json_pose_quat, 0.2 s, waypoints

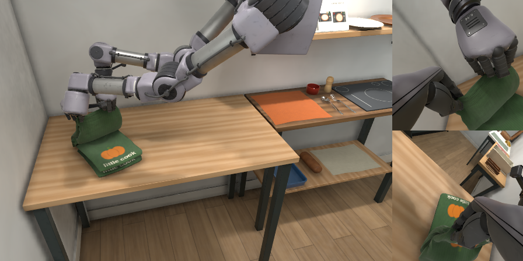R 564 -140 185, 17 -31 -94, -29 89 -35, 1, tips 15 35 125, 21 51 126, 5 52 126, -11 48 122, -28 48 109. L 658 -58 186, 15 -35 -93, -51 78 -37, 2, tips 11 -38 125, 21 -54 127, 5 -55 127, -11 -49 123, -28 -49 109. Base. Camera 195 895 756, 2 -84 -55, -100 -3 1
{"right": {"position": [0.564, -0.140, 0.185], "rotation": [0.059, -0.159, 0.971, -0.170], "gripper": 0.001, "thumb": [0.015, 0.035, 0.125], "index": [0.021, 0.051, 0.126], "middle": [0.005, 0.052, 0.126], "ring": [-0.011, 0.048, 0.122], "little": [-0.028, 0.048, 0.109]}, "left": {"position": [0.658, -0.058, 0.186], "rotation": [0.024, -0.274, 0.942, -0.192], "gripper": 0.002, "thumb": [0.011, -0.038, 0.125], "index": [0.021, -0.054, 0.127], "middle": [0.005, -0.055, 0.127], "ring": [-0.011, -0.049, 0.123], "little": [-0.028, -0.049, 0.109]}, "base": [0.000, 0.000, 0.000]}

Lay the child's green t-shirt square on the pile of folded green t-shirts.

{"right": {"position": [0.560, -0.136, 0.180], "rotation": [0.051, -0.160, 0.973, -0.159], "gripper": 0.000, "thumb": [0.019, 0.068, 0.109], "index": [0.019, 0.032, 0.117], "middle": [0.005, 0.042, 0.120], "ring": [-0.011, 0.047, 0.122]}, "left": {"position": [0.654, -0.053, 0.181], "rotation": [0.018, -0.276, 0.944, -0.180], "gripper": 0.000, "thumb": [0.019, -0.072, 0.108], "index": [0.019, -0.032, 0.117], "middle": [0.005, -0.042, 0.120], "ring": [-0.010, -0.048, 0.122], "little": [-0.029, -0.049, 0.109]}}
